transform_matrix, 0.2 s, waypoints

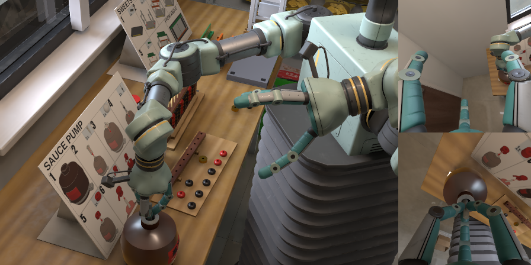R 537 64 180, -1 -2 -100, -50 -87 2, 4, tips 0 -7 145, 10 6 145, -9 6 145. L 414 255 556, 90 -25 -37, -29 -95 -7, 142, tips 0 82 147, 71 -41 147, -71 -41 147. Base. Camera 727 861 1079, -27 -73 -63, -95 30 6
right matrix: 0.869 -0.496 -0.013 0.537 -0.496 -0.868 -0.017 0.064 -0.003 0.021 -1.000 0.180; gripper: 0.004; thumb: 0.000 -0.007 0.145; index: 0.010 0.006 0.145; middle: -0.009 0.006 0.145
left matrix: 0.335 -0.293 0.895 0.414 -0.168 -0.954 -0.250 0.255 0.927 -0.067 -0.369 0.556; gripper: 0.142; thumb: 0.000 0.082 0.147; index: 0.071 -0.041 0.147; middle: -0.071 -0.041 0.147
base: 0.000 0.000 0.000

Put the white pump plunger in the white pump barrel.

right matrix: 0.868 -0.496 -0.012 0.537 -0.496 -0.868 -0.016 0.063 -0.003 0.020 -1.000 0.179; gripper: 0.013; thumb: 0.001 0.009 0.135; index: -0.016 -0.006 0.126; middle: 0.016 -0.006 0.127
left matrix: 0.336 -0.293 0.895 0.414 -0.169 -0.954 -0.249 0.255 0.927 -0.068 -0.370 0.556
